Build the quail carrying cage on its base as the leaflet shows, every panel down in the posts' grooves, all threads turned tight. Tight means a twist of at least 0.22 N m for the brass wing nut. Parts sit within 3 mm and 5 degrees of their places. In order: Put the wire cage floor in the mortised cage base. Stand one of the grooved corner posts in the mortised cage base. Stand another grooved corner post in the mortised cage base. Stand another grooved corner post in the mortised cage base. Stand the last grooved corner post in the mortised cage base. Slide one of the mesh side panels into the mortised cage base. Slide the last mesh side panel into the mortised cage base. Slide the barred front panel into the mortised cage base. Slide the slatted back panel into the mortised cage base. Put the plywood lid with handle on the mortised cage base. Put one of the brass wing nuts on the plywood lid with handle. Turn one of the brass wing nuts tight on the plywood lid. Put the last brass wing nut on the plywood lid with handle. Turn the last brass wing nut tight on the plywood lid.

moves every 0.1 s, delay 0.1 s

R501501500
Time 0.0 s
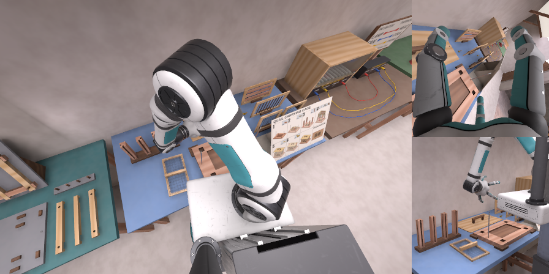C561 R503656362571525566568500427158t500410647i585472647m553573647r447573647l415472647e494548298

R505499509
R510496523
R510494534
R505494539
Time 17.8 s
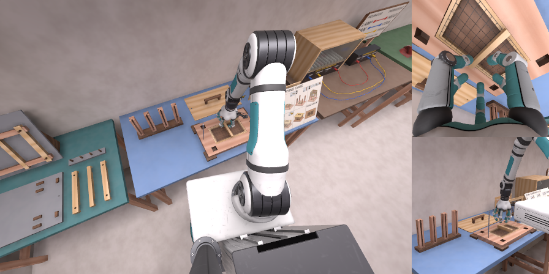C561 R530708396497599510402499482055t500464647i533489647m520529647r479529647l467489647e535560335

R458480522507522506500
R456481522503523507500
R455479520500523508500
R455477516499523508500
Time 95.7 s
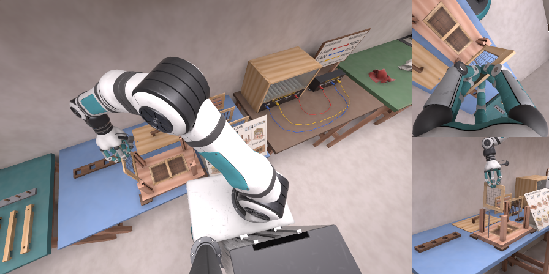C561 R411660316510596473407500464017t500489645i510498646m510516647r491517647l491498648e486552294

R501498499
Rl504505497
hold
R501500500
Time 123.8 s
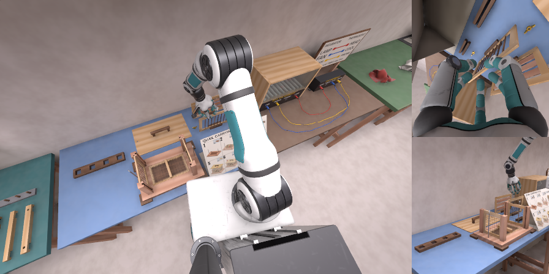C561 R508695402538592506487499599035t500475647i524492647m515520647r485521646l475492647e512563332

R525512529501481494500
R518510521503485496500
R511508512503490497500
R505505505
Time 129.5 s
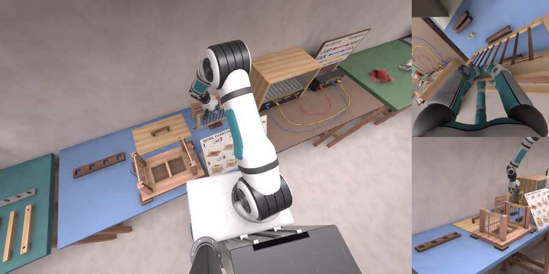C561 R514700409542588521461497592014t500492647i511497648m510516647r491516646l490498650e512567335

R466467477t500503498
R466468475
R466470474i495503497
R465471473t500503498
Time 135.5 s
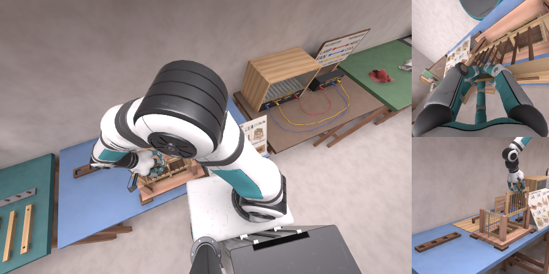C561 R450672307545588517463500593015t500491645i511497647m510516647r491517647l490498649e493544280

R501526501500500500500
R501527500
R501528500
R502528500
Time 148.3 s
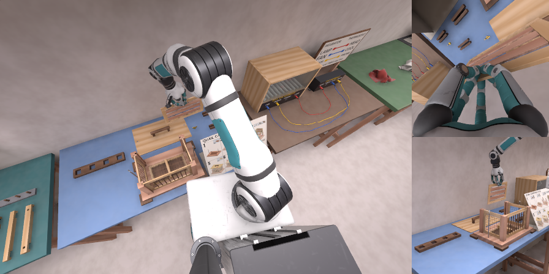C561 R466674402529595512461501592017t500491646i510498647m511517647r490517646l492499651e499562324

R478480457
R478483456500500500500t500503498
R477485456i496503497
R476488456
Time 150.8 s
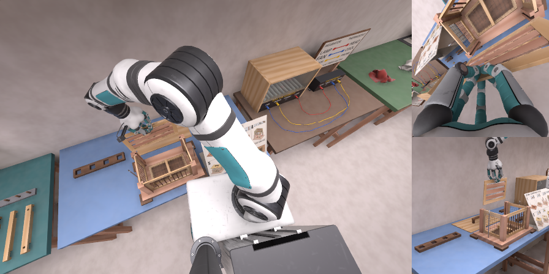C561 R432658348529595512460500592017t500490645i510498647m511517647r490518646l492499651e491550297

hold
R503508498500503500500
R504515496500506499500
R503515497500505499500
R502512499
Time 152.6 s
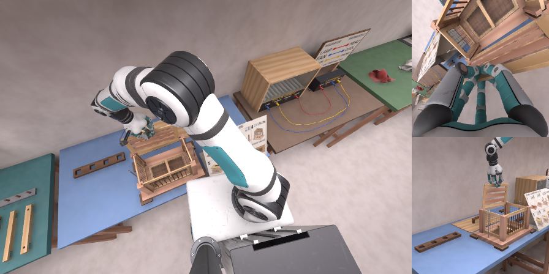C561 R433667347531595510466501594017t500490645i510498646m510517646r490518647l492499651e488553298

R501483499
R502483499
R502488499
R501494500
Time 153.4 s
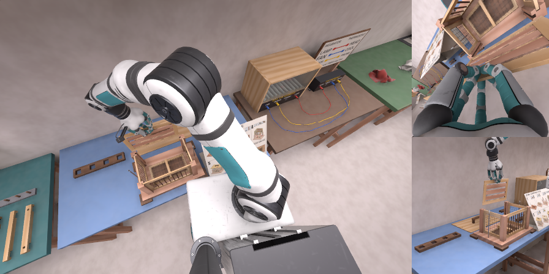C561 R433659347531595510466501594017t500490645i510498647m510517646r490518647l492499650e491550297

hold
hold
hold
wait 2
R501507500500500498500
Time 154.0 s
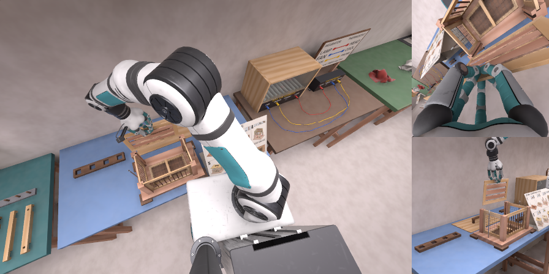C561 R433659347531595510466501594017t500490645i510498647m510517646r490518647l492499650e491550297

R500514500500500497500
R500514500500500498500
R501510500
R501508500
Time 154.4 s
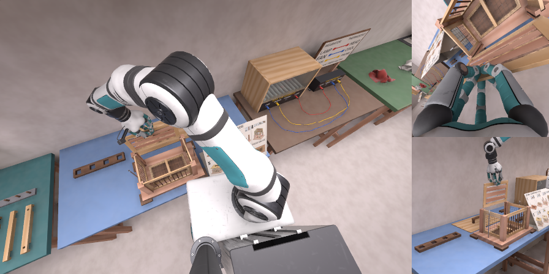C561 R433664348534594510466502594017t500490645i510498647m510517647r490518647l492499650e488553298

R501507500
R502507499l505506497
hold
hold
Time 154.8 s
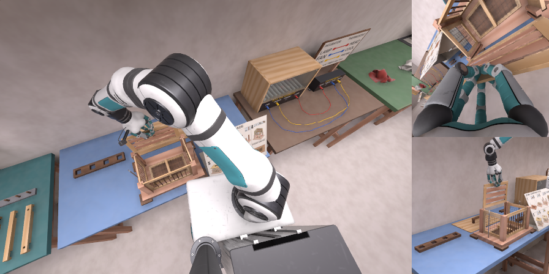C561 R432666348534594510466502594017t500490645i510498646m509517646r490518646l492499650e487554299

hold
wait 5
R501493500
R501484500
R502483500
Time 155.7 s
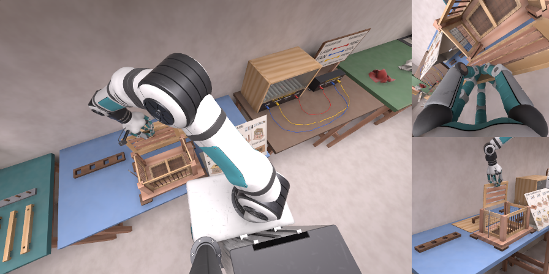C561 R432666348534594510466502594017t500490645i510498646m509517646r490518646l492499651e487553299

R502488499
R501494499
R501497500
hold
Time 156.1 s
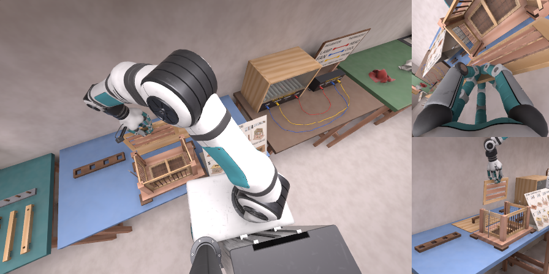C561 R432660348534594510466502594017t500490645i510498646m509517646r491518646l492499651e489551298

Rt500502498
hold
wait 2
Rt500502499
hold
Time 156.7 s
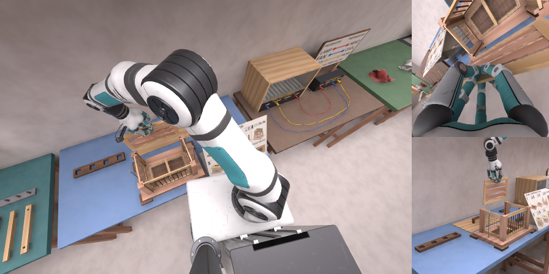C561 R433659348534594510466502594017t500490644i510498646m509517646r491518646l492499650e489551298

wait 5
R502507497
R503514496
R503514497
R502510499
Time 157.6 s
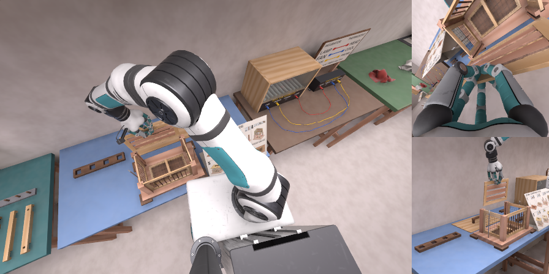C561 R433662347534594510466502594017t500490644i510498646m509517646r491518646l492499650e488552298

R502506499
hold
hold
hold
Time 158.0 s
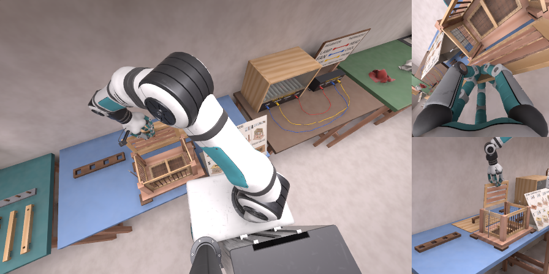C561 R433665347534594510466502594017t500490644i510498646m509517646r491518646l492499650e488553298

hold
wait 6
Ri496502498
Rt500503499
hold
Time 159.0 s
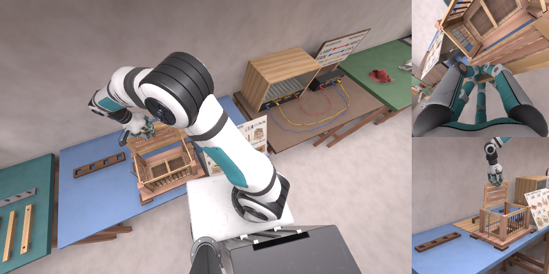C561 R433665347534594510466502594017t500490644i510498647m509517646r491518646l492499650e488553298

R501502500
R500505500
R500507500
R501507500
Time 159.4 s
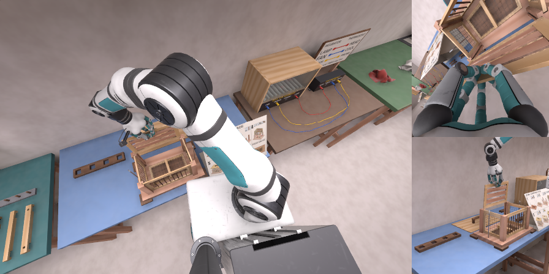C561 R433666347534594510466502594017t500490645i510498647m509517646r491518646l492499651e487553298

hold
R502502500
hold
hold
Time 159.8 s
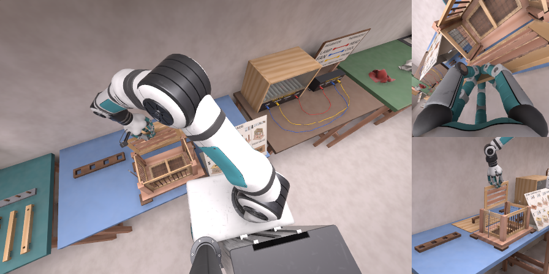C561 R433668347534594510466502594017t500490645i510498647m509517646r491518646l492499650e486554299

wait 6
Rt500502498
hold
hold
hold
R501492499
R501484499
R501485500
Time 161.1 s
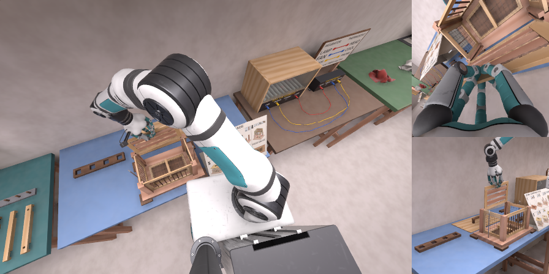C561 R433667347534594510466502594017t500490644i510498647m509517646r491518646l492499650e487553298

R501490500
R501495500
hold
R501499499
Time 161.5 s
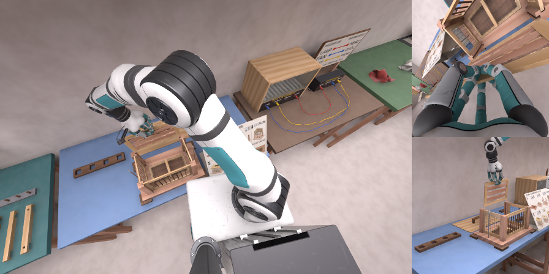C561 R433662347534594510466502594017t500490644i510498647m509517646r491518646l492499650e489552298

hold
hold
hold
hold
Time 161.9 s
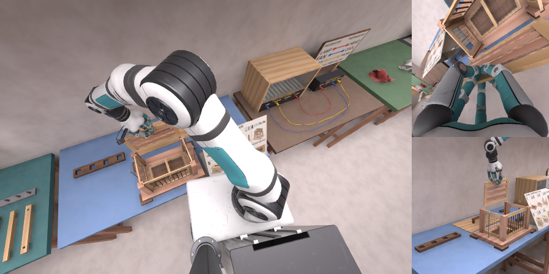C561 R433662347534594510466502594017t500490644i510498647m509517646r491518646l492499650e489552297

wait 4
Rl505505497
hold
hold
R501503503498501500500
R500506505495501500500
R500508504496501500500
R500508502
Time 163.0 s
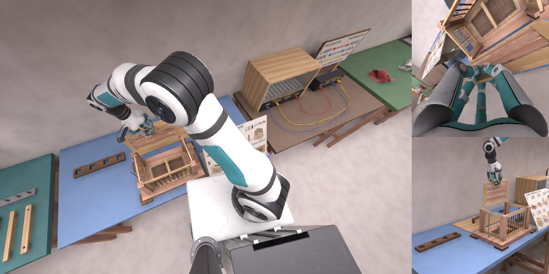C561 R433663348534594505467506594017t500490644i510498647m509517646r491518646l492499650e488553299

R501505500
hold
hold
hold
hold
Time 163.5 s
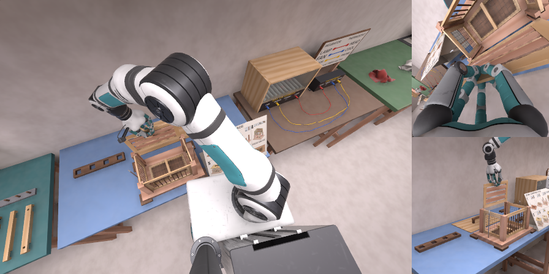C561 R432665348534594505468507594017t500490644i510498647m509517646r491518646l492499650e487554300

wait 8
R500501499
R500502498
R500503498
R501503499
R501502500
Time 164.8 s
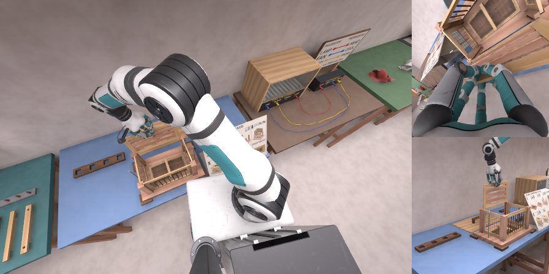C561 R432666348534594505468507594017t500490644i510498647m509517646r491518646l492499650e486555300

hold
hold
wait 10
Rl506505497
hold
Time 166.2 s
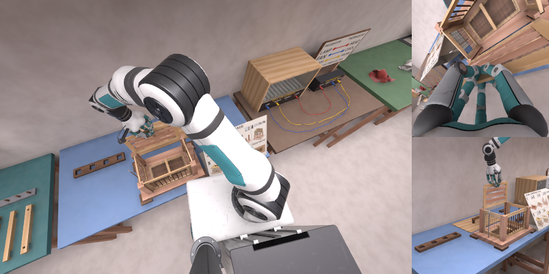C561 R432666348534594505468507594017t500490644i510498647m509517646r491518646l492499650e486555300

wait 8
Rl505505497
hold
hold
Ri495502497
hold
hold
R501501499
R501503499t500502499
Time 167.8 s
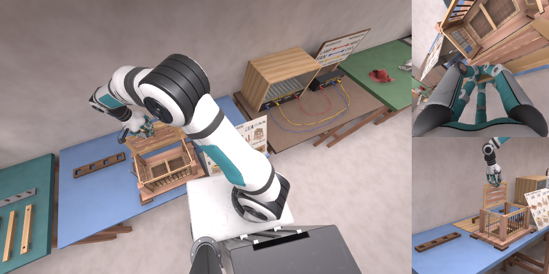C561 R432666348534594505468507594017t500490644i510498647m509517646r491518646l493499651e486555300

R501504500
R502503500
R502502500
hold
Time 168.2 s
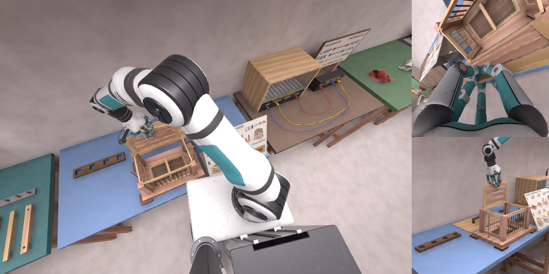C561 R432667348534594505468507594017t500490644i510498647m509517646r491518646l493499651e486555301

hold
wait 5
Ri496502498
R501502499499500500500
R501509500
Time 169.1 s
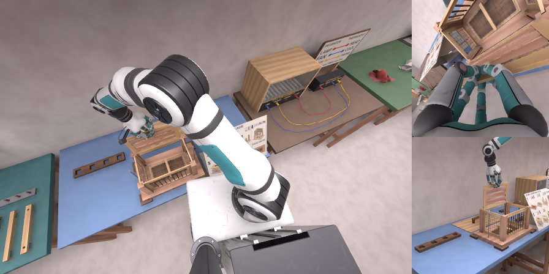C561 R432668348534594505468507594017t500490644i510498647m509517646r491518646l493499651e486556301

R501515501499500500500
R500518501
R501519500
R502522500
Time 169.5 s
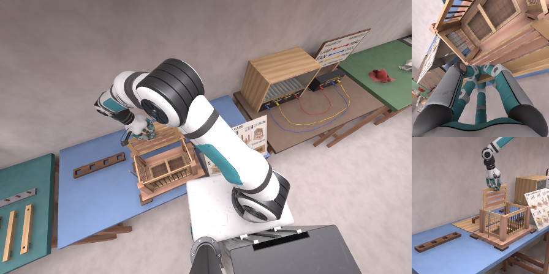C561 R432674348534594504468508594017t500490644i510498647m509517646r491518646l493499651e483558302

R501523500
R501524499
R501525499
R501525499
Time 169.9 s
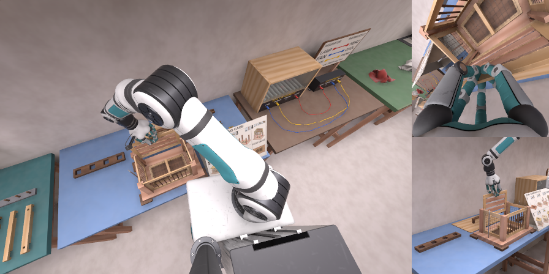C561 R432685348534594503468508594017t500490644i510498647m509517646r491518646l493499651e480563305

R501524500
R501524500
R501525500
R501525499
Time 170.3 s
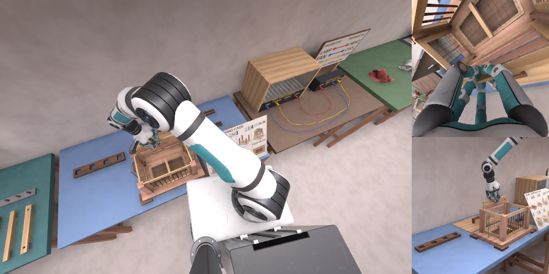C561 R432696348534594503468508594017t500490644i510498647m509517646r491518646l493499651e476569307

R502524499
R502520499
R501516500
R501511500
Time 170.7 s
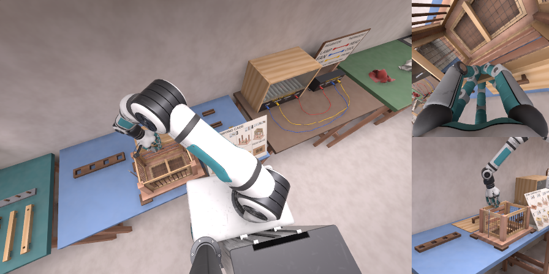C561 R432706348534594504468508594017t500490644i510498647m509517646r491518646l493499651e473575309

R501508500
hold
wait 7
Ri497503498
hold
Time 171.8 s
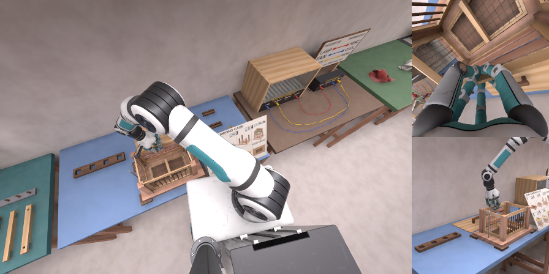C561 R432708349534594504468508594017t500490645i510498647m509517646r490518646l492499651e472577309

hold
Rt500503498
Rt500497500i501501499m501497499r500496499l500503498
R501501499t500487500i510499500m504501500r497500499l489500499
Rt500481501i516497501m506504501r495503500l481497499
Ri516496501m506504501r495503500l479496499
Rt500492501i513496501m505503501r495503501l481494499
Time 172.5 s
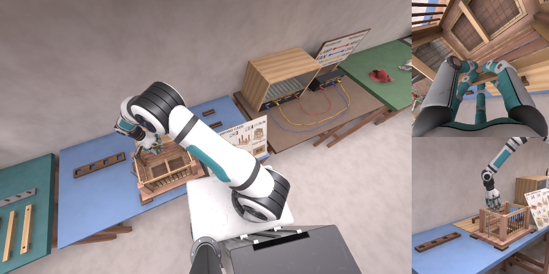C561 R432708348534594504468508594030t500476645i519496647m512519646r488519646l483498649e472577309

Ri505498500m502501500r498501500l493496497
Rt500501501i500499500l500498498
hold
Rt500502500l503500500
hold
R501500499l502499500
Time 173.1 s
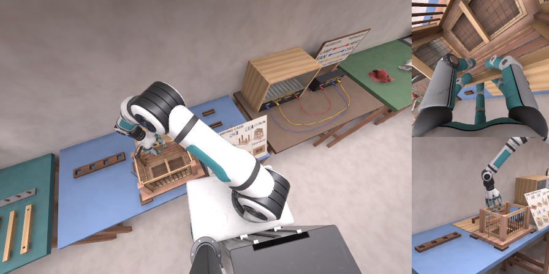C561 R432708348534594504468508594036t500472646i525493647m515520646r485521646l474493647e472577309

R501493499t500501500l501499500
R501486499
R501480500t500501501i499499500
R501478500t500501501
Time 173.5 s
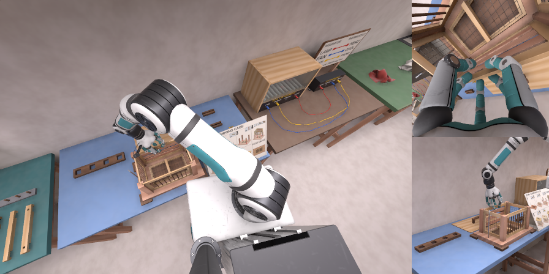C561 R432704348534594504468508594036t500474646i525493647m515520646r485521646l475493647e473575309

R502480503
R501484509501500501500
R500491522503500504500
R499496534505500506500
